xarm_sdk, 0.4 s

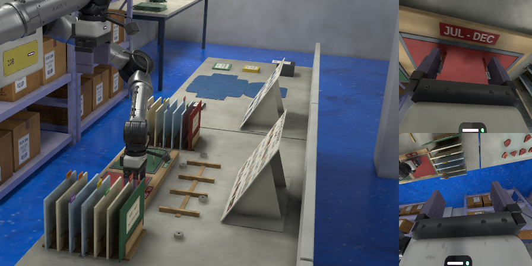R 420 -280 540, 0 0 -100, 0 -100 0, 94. L 401 138 54, 1 0 -100, 1 -100 0, 94. Base. Camera 922 -1574 862, -17 93 -33, 98 20 6
right.set_servo_cartesian([419.5, -279.7, 540.0, -180.0, 0.0, 0.0])
right.set_gripper_position(850)
left.set_servo_cartesian([401.4, 137.7, 54.0, -179.8, -0.6, 0.6])
left.set_gripper_position(850)
base.move(0.0, 0.0, 0.0)

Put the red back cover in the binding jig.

right.set_servo_cartesian([419.5, -279.9, 540.1, -180.0, 0.0, 0.0])
left.set_servo_cartesian([401.3, 137.8, 52.2, -179.8, -0.6, 0.6])
left.set_gripper_position(687)
base.move(0.0, 0.1, 0.0)
